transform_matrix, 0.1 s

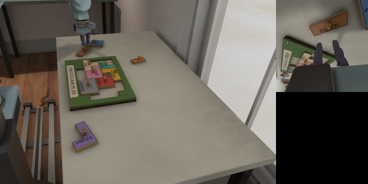R 466 -387 70, 1 -1 -100, 72 -70 1, 26. Base. Camera -656 -313 537, 78 -26 -57, -29 -96 4
matrix: 0.698 0.716 0.006 0.466 0.716 -0.698 -0.006 -0.387 0.000 0.008 -1.000 0.070; gripper: 0.026
base: 0.000 0.000 0.000

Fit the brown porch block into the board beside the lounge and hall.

matrix: 0.699 0.715 0.007 0.492 0.715 -0.699 -0.006 -0.376 0.000 0.009 -1.000 0.061
